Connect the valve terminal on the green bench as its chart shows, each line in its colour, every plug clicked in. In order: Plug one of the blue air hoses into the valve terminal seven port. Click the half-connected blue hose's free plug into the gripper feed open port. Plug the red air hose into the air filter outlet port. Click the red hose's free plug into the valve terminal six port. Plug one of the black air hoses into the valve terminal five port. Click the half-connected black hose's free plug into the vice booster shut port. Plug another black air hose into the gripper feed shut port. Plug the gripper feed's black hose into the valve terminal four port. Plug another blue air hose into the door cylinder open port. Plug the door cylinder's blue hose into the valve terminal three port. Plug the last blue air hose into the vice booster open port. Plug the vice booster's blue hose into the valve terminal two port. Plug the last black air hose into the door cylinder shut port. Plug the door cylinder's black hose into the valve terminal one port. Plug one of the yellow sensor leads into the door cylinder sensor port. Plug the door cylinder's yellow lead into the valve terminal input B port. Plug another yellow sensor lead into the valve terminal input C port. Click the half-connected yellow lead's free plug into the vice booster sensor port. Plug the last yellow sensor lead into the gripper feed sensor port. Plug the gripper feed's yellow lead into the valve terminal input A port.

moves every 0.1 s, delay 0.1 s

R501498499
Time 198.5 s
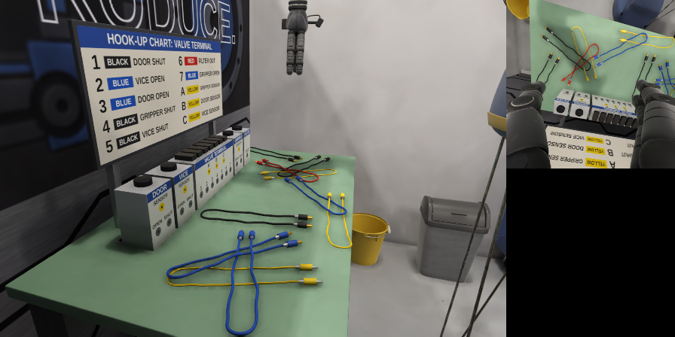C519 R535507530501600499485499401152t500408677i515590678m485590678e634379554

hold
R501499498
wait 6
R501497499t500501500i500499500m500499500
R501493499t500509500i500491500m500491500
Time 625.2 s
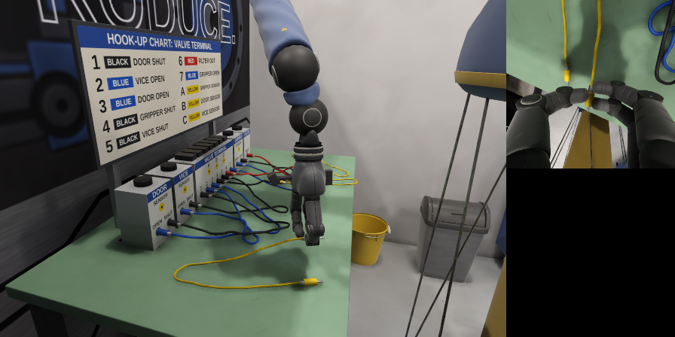C519 R529592395504599487494513599003t500486658i515511659m485512660e506447495

R512517512509539500500e500522486
R509520509507530500500e501522487
R507523507505519500500
R505522505503508500500
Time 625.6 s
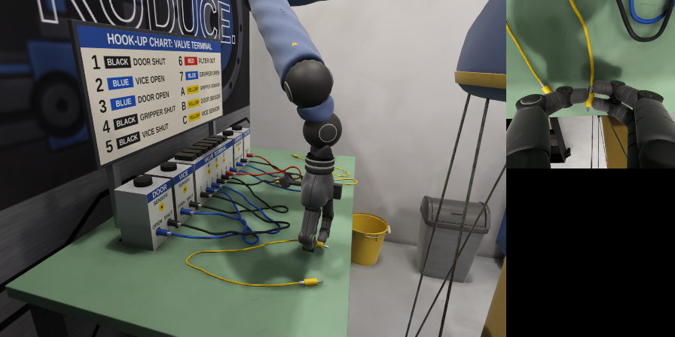C519 R534600402500600498546502589003t500486658i515511659m485512660e506455491

R503519502
R502511500
R501503499
hold
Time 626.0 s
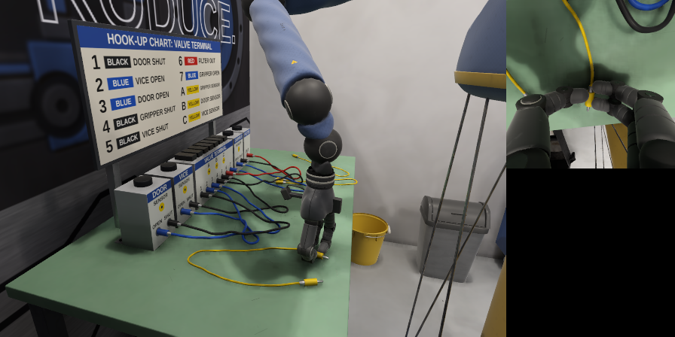C519 R534607403500600500550500587003t500486658i515511659m485512660e507462489

Rt500521485i500483490m500481489
R501499499
hold
R501499499500501500500t500518488i500486492m500484491
Rt500506495i500498497m500496496
Rt500492501i500509500m500508499
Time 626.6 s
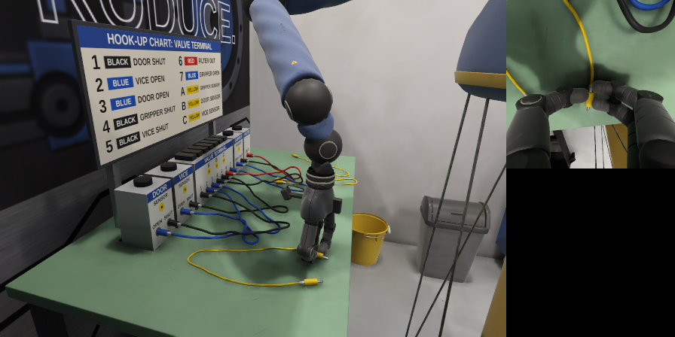C519 R534607403500600500550500587003t500486658i515511659m485512660e507462489

Rt500489500i500513501m500512500
Rt500487501i500513502m500513501
Rt500493500i500507501m500507501
Rt500498500
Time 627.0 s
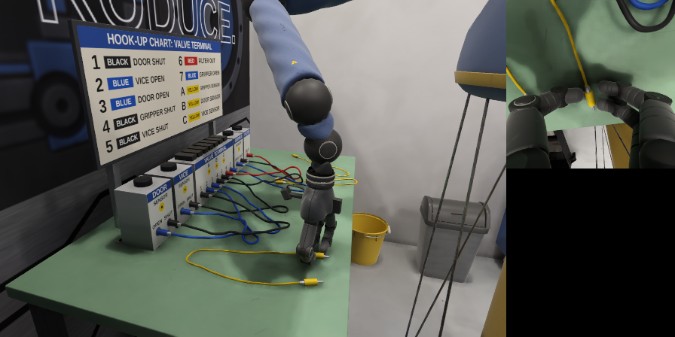C519 R534607403500600500550500587023t500476658i515522660m485522659e507462489

hold
hold
hold
R501490499
R501481499500498500500
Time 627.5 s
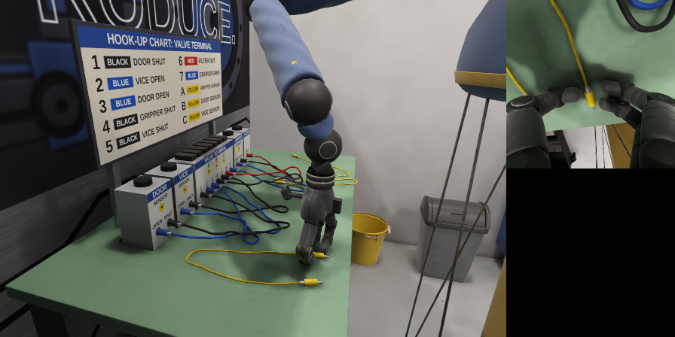C519 R534607403500600500550500587028t500474658i515524660m485525660e507462489

R501479498500491500500
R501482498500483500500
R501483498501474500500
R501482497501470500500e495476493
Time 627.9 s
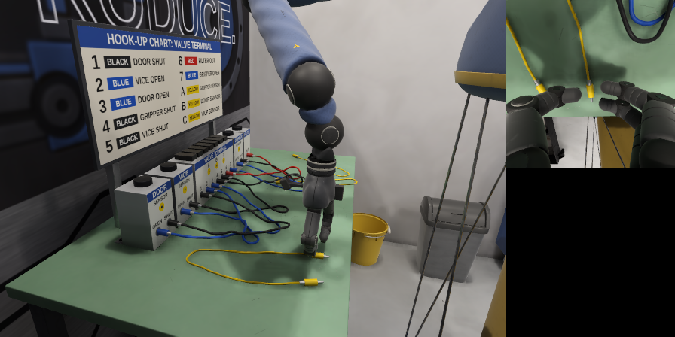C519 R534599402500600500534500594028t500474658i515525660m485525660e506456489

R501487496500477500500e497482494
R501494497500487500500
R502504499
R501510499
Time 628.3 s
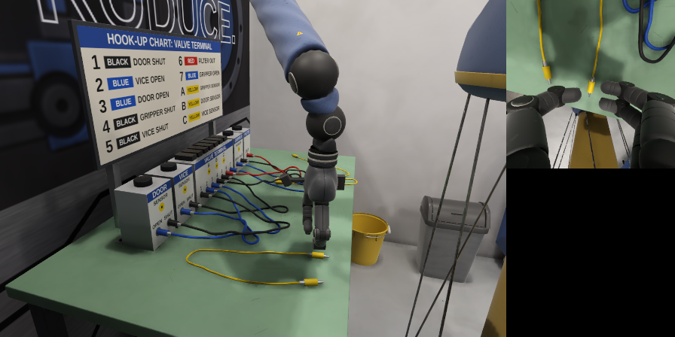C519 R534595401500600500506500600028t500474658i515525660m485525660e504449486

R501508499500500500500
hold
hold
hold
hold
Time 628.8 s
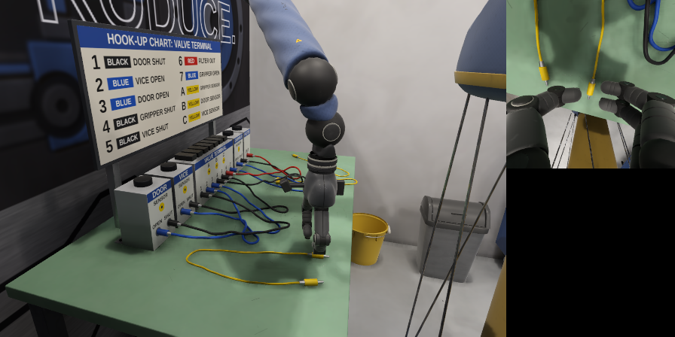C519 R534598401500600500505500600028t500474658i515525660m485525660e504451486

R500506500500500499500
R500514500500500497500
R500519500
R500519500500500499500
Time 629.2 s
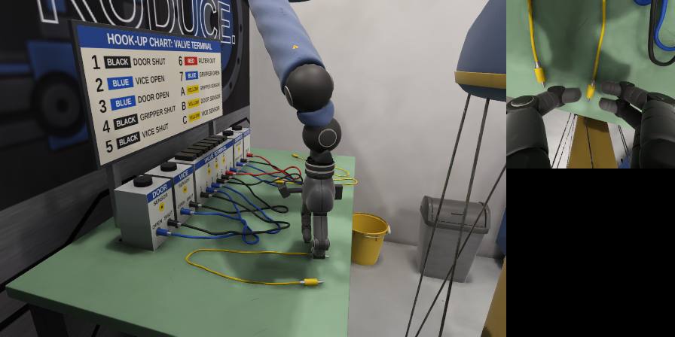C519 R534602401503600500505500600028t500474658i515525660m485525660e505453486

R501515500
R501510499500500500500e504516506
R502505499e504514507
Re502506505
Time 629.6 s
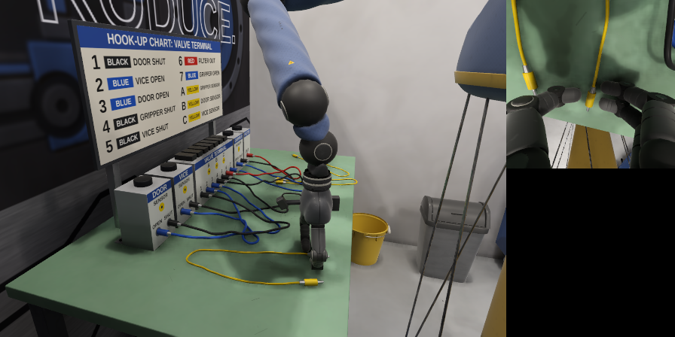C519 R534608401504600500505500600028t500474658i515525660m485525660e506459487

Ri500500501
hold
Rt500505500i500497501m500496500
Ri500496501
Rm500496500
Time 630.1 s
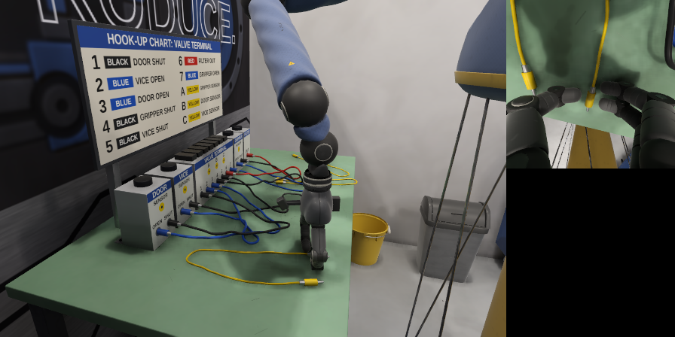C519 R534608402503600500505500600026t500475658i515523659m485524660e506461487

Rt500503501i500496501m500496501
Ri500496501m500496501
Rt500503500i500496501m500495500
Rt500503500i500496501m500495500
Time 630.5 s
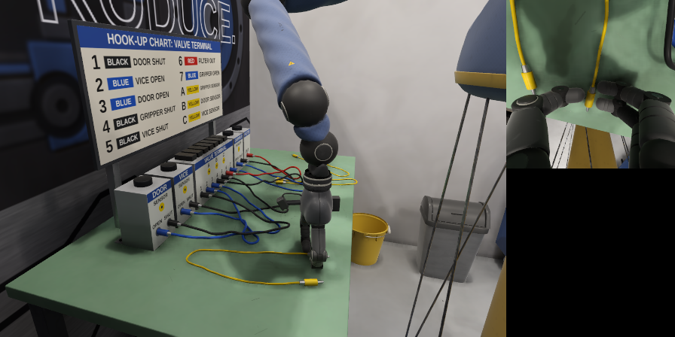C519 R534608402503600500505500600016t500480659i515519659m485519660e506460487

Rt500504500i500496501m500495500
Ri500496500m500495500
Rt500499500i500496500m500495500
Rt500503498i500498499m500497498
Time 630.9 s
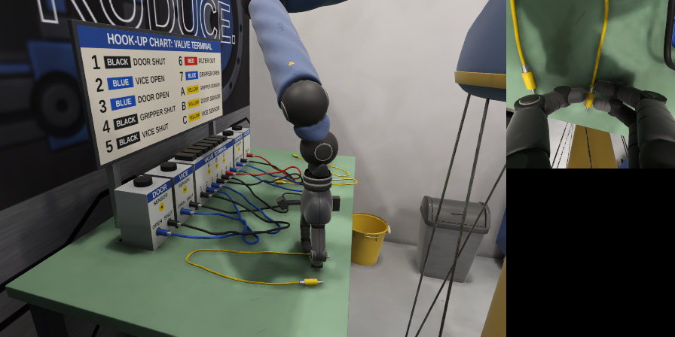C519 R534608402503600500505500600009t500483659i515515660m485514660e506460487

Rt500511493i500492495m500491494
Rt500519488i500486492m500486491
Rt500521487i500483491m500483490
R501499499
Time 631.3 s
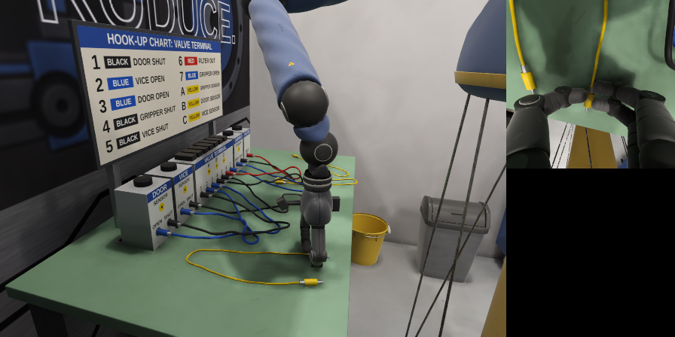C519 R534608402503600500505500600005t500485657i515513658m485512659e506461487

R501495499
R501489499
R501479499t500520487i500483491m500482490
R501471499
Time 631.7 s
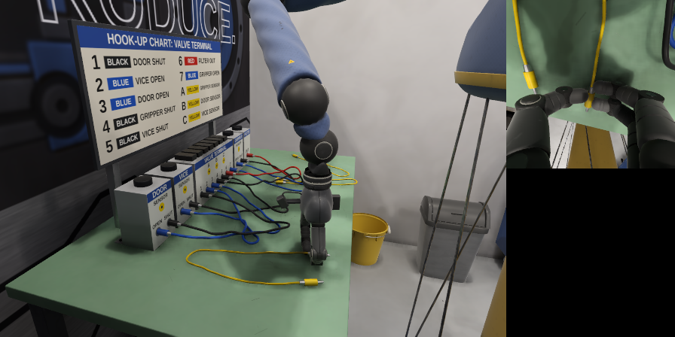C519 R534607402503600499505500600004t500485657i515512659m485512659e506459488

R500468499
R501472499
R501483499
R501494499
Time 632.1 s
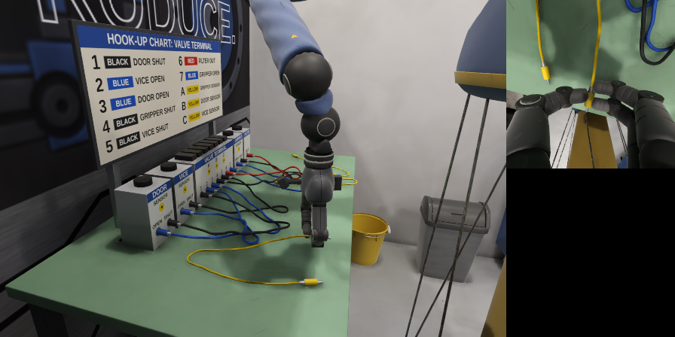C519 R534595402503600499505501600004t500485657i515512659m485512660e505451490

hold
hold
hold
R494491500500508500500
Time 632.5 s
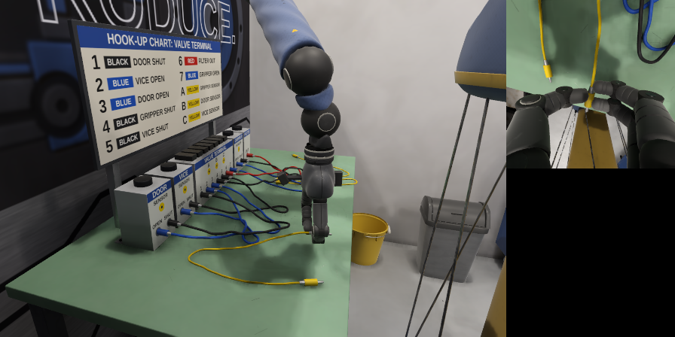C519 R534593402503600499505500600004t500485657i515512659m485512660e505450490

R485483502500517500500e502489512
R476477503500529500500e503486517
R472475503500539500500
R469477504500545501500
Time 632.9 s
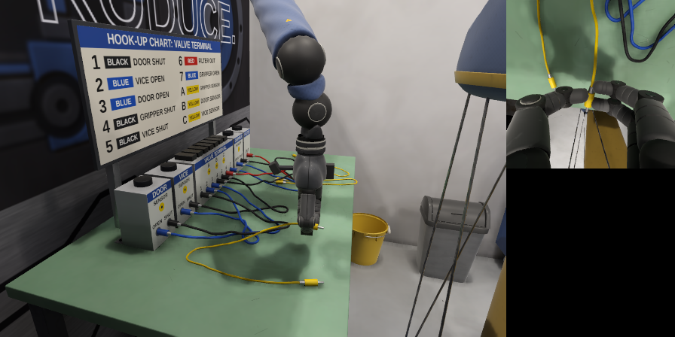C519 R530589403503600499522500598004t500485657i515512659m485512660e506446494

R469482505501546501500
R470486504501547500500e504500514
R470489503501547500500e503500511
R471492503501547501500e503504509
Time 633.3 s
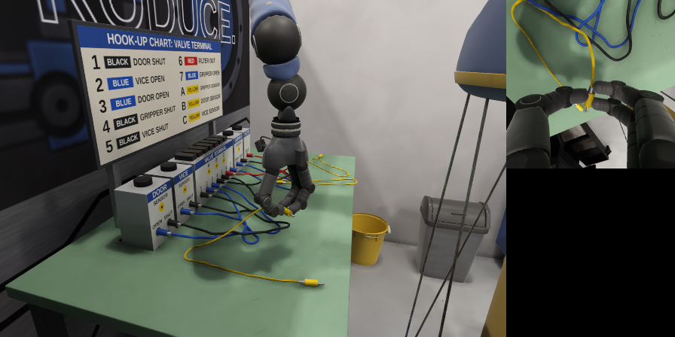C519 R516581405502600498577500564004t500485657i515512659m485512660e508445502

R471495503501547501500e503507509
R471497504501548501500
R472498504501547500500
R472499504501547500500
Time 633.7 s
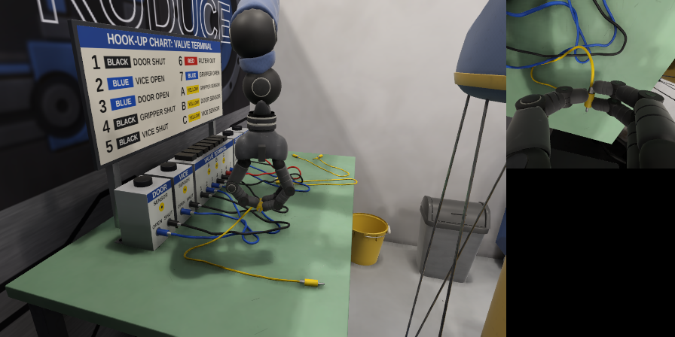C519 R502578407500600499600500491004t500485657i515512659m485512660e509447505

R471500504501547500500e502511502
R470499503501546501500e502510502
R468498504501547501500e502510502
R467498504500547500500e501511499
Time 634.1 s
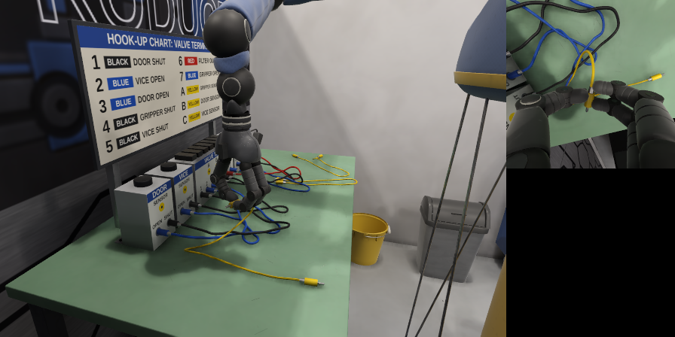C519 R491578409501600500577499436004t500485657i515512659m485512660e510452506

R465497505500546500500e501510499
R463497505500545500500e498496495
R463496505500540500500e496492491
R463497504500530500500e497497491
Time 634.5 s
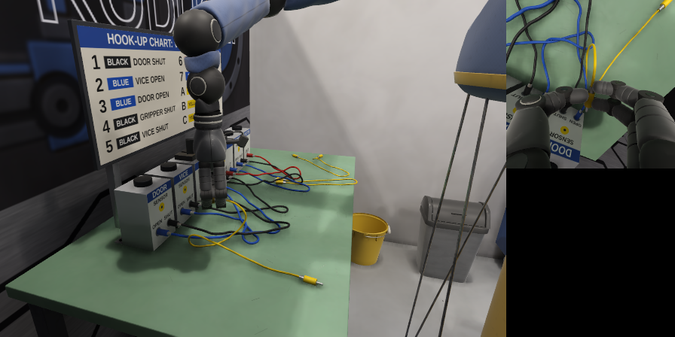C519 R476578411502600500519499402004t500485657i515512659m485512660e510454505

R469504505501518500500
R475515505501508501500
R481524505
R485520504
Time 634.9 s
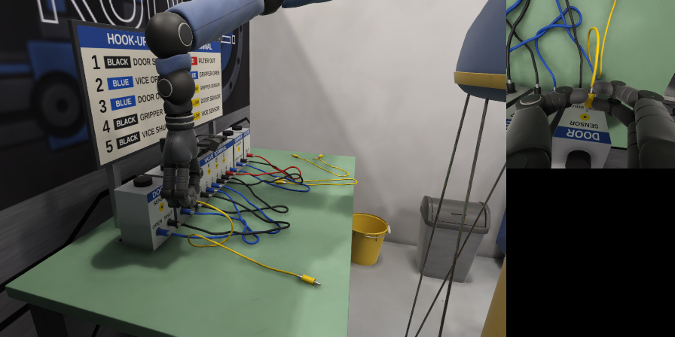C519 R460580414502600500480500402004t500485657i515512659m485512660e508454501

R487510504
R493502502
R499499500
hold
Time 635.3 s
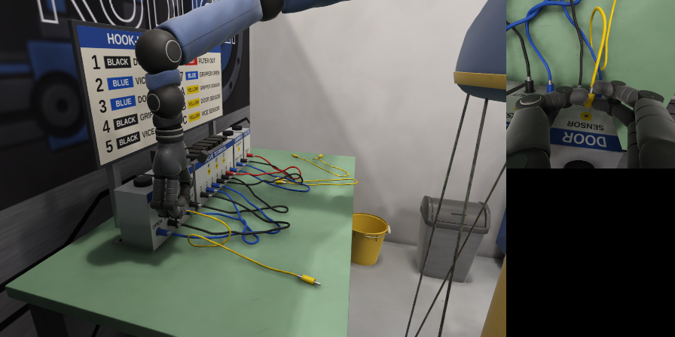C519 R454586416502600500480500402004t500485657i515512659m485512660e508458498

hold
hold
R499497500500500501500
R498495500
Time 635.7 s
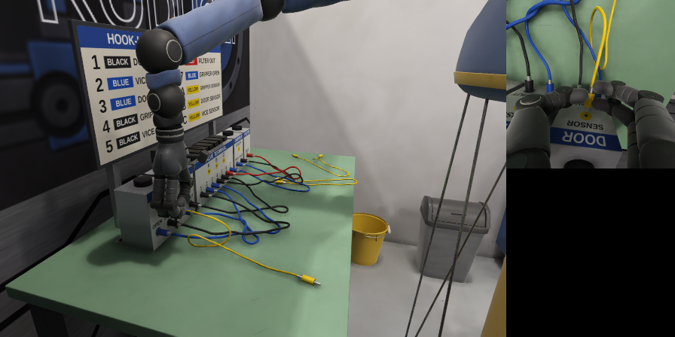C519 R454586415501600500480500402004t500485657i515512659m485512660e508458498

R498496500
R498499500
R498501500
R498501500
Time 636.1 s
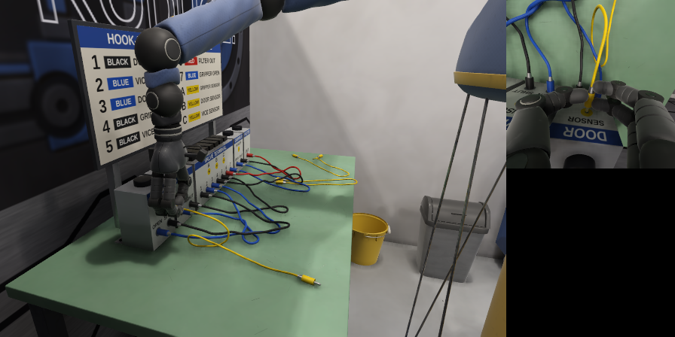C519 R452585416501600500480500402004t500485657i515512659m485512660e508457499

R498499500
R498498500
R497498500
R496498501
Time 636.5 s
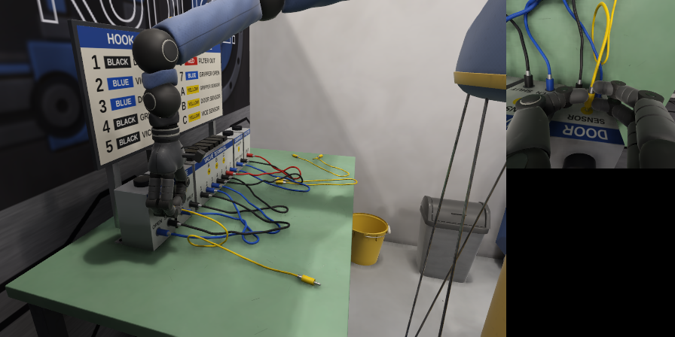C519 R451586416501600500480500402004t500485657i515512659m485512660e508458498

hold
hold
hold
hold
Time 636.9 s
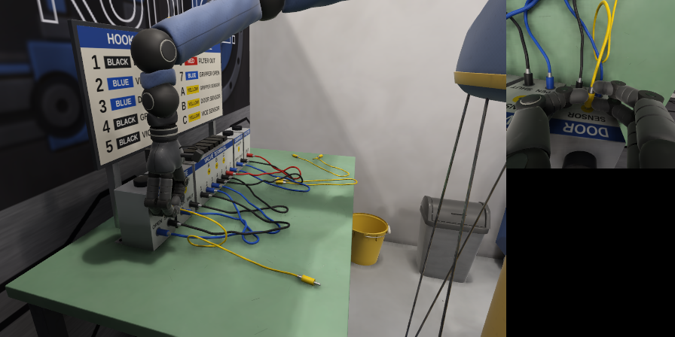C519 R450586416501600500480500402004t500485657i515512659m485512660e508458498

hold
R497498500
R494498501
R492498502
R491498502
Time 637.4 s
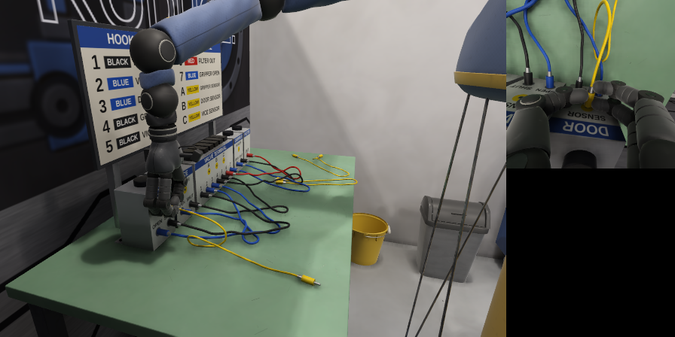C519 R449586417501600500481500402004t500485658i515512659m485512660e508458497

R490499503
R492499502
R492498502
R493498502e498497495
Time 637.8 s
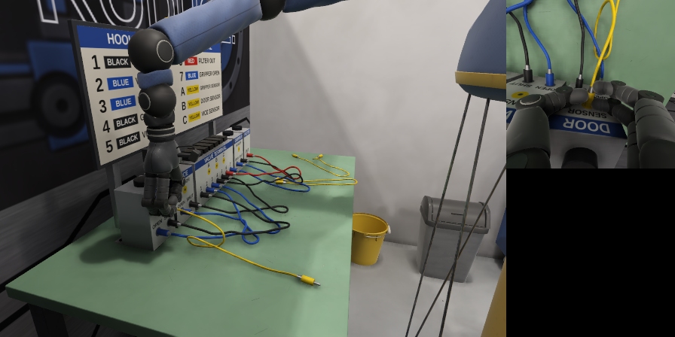C519 R448586417501600500481500402004t500485658i515512659m485512660e508458497

R496498501
R500498499
hold
R500498499
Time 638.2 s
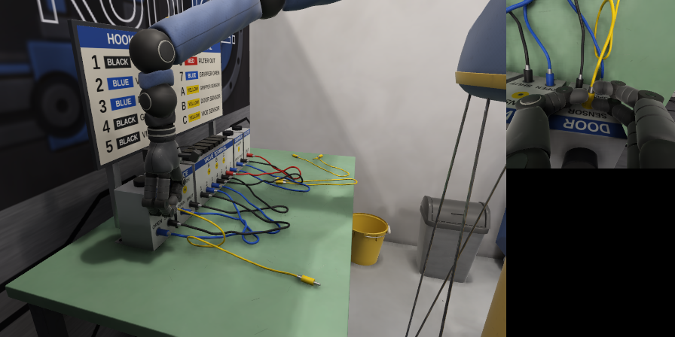C519 R448586417500600500481500402004t500485658i515512659m485512660e508457497

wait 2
Rt500518489i500485492m500484491
Rt500507495i500495496m500495496
Rt500494501i500507500m500508499
Rt500489502i500512500m500512500
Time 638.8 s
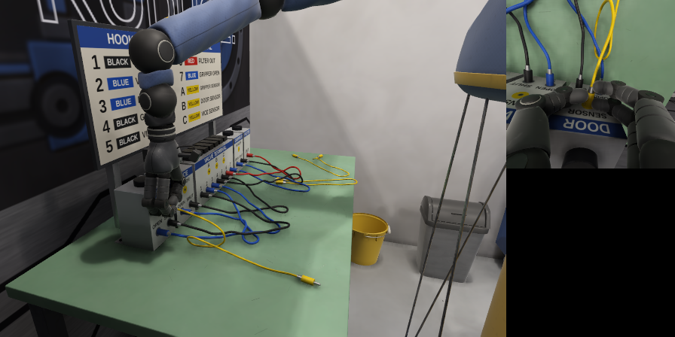C519 R448586417501600500481500402005t500485658i515513659m485512660e508457497

Rt500488503i500512501m500513501
Rt500492501m500511502
Rt500495500i500503501m500508501
hold
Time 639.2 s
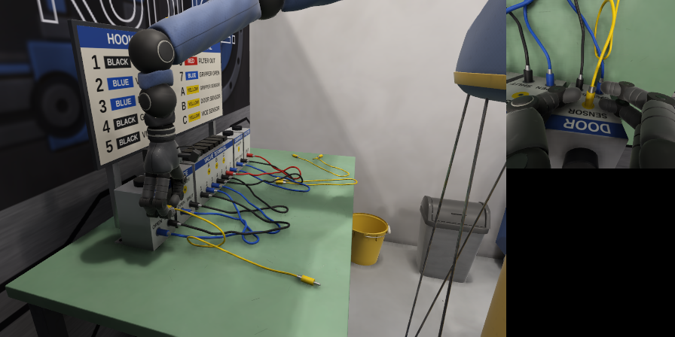C519 R448586417501600500480500402028t500474660i515524660m485524660e508457497

Rt500499499i500499500
Rm500501500
Rt500501499m500499500
Rm500498500
Rt500501500m500497500
Rt500501500
R502492499t500502500m500497499
R505482498m500497499
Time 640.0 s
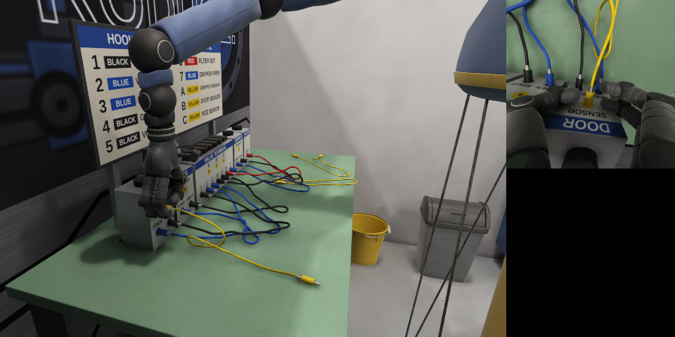C519 R448586417501600500480500402030t500473658i515524660m485527661e508457497

R510474496500497500500m500497500
R516471494500492500500m500498500
R527477488500482499500
R540487481501469499500m500501500e499487499
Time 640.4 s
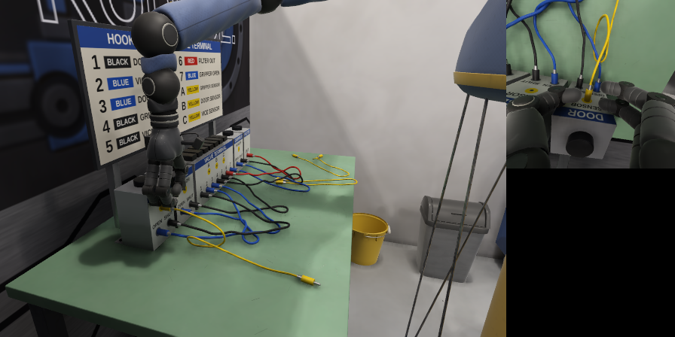C519 R452577416500600500485500401027t500474658i515524660m485524660e508452500

R549497477501459500500m500501500e498488496
R548500477500454500500e497489493
R546500478500452499500e497489492
R543499480500452499500e496489488
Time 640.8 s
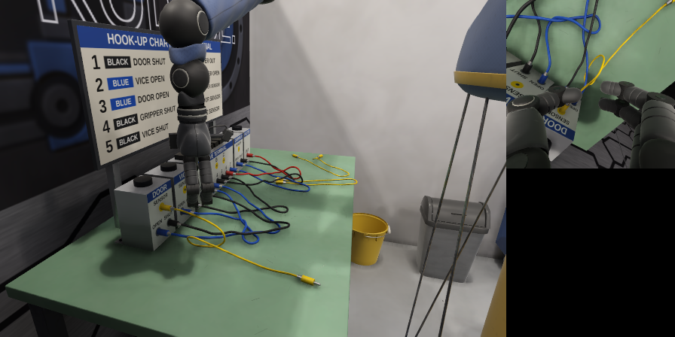C519 R470574408500600500539500408027t500475658i515524660m485524660e507446500

R541499481500452499500e496489487
R539498482501452500500e496488485
R540499481500452500500e496490484
R539498481500452499500e496489483
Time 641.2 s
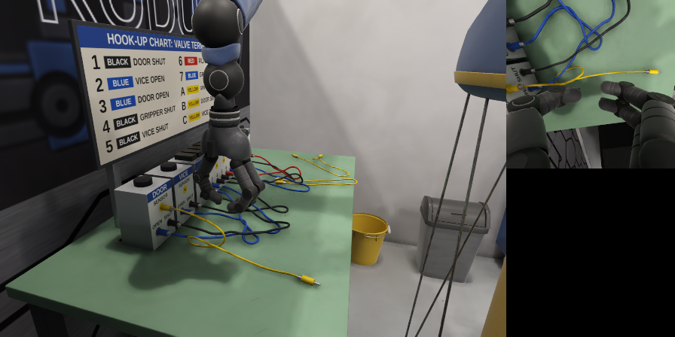C519 R487574400500600501590501456027t500475658i515524660m485524660e505440494

R540500482500452499500e496491482
R541502481500451500500e496491479
R541506481500452500500
R542513480500453499500
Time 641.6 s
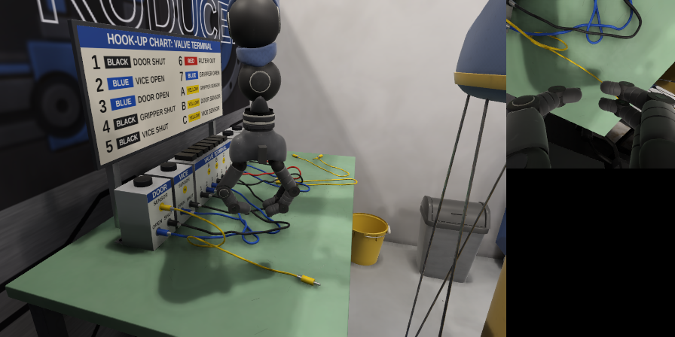C519 R503575392499600500597501525027t500475658i515524660m485524660e504435486

R542521480500453499500
R538531482500456500500
R531535486500465500500e498517471
R522533490500477500500
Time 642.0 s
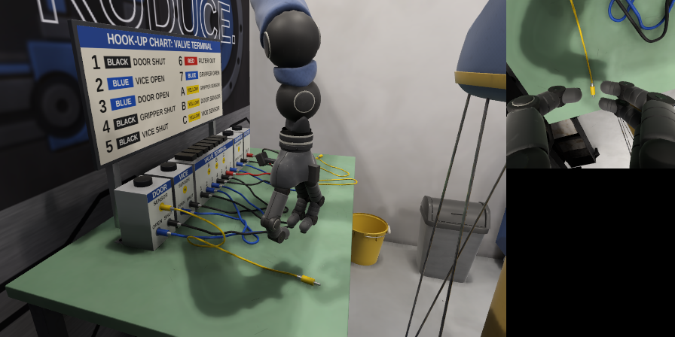C519 R520584384500600500559500580027t500475658i515524660m485524660e502438473

R513527494500487500500
R507521497
R503514499
R501506500
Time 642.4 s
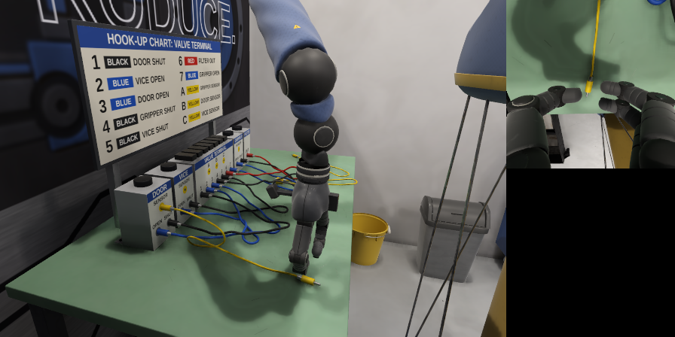C519 R526597382500600500539500592027t500475658i515524660m485524660e502445465

hold
hold
hold
hold
R500506498500500499500
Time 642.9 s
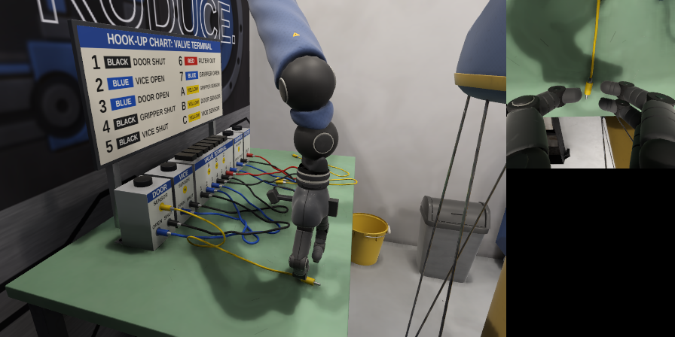C519 R526598382500600500539500592027t500475658i515524660m485524660e502447465

R498513497499500498500
R498518498499500498500
R499518498499500498500
R501515499
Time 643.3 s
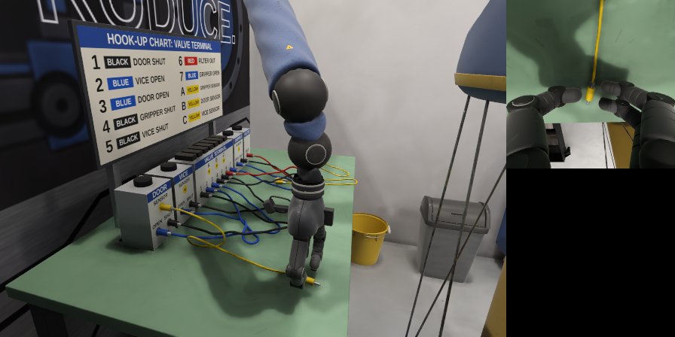C519 R525604381503600499539500592027t500475658i515524660m485524660e502451465

R500511499
R501505499
hold
hold
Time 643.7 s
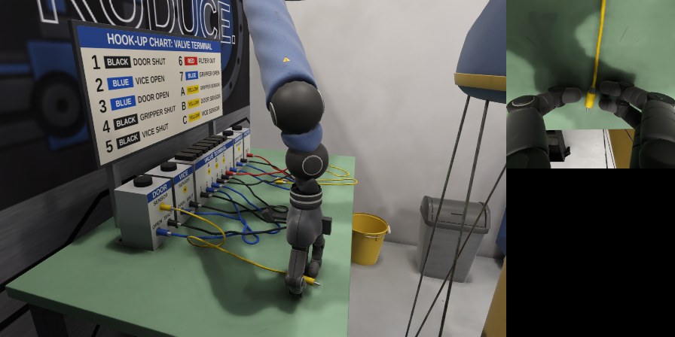C519 R525608381503600499539500592027t500475658i515524659m485524660e503455465

R501503499t500505500i500496501m500495500
R501505499
hold
Rt500502501i500497502m500496501
Rt500502501i500497502m500496501
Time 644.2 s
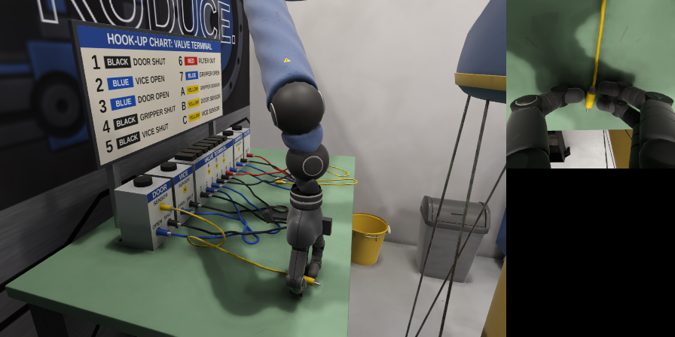C519 R525608381503600499539500592019t500479658i515521659m485520659e503455465

Rt500502501i500497502m500496501
Rt500503501i500496502m500496501
Ri500496501m500496500
Rt500503500m500496500
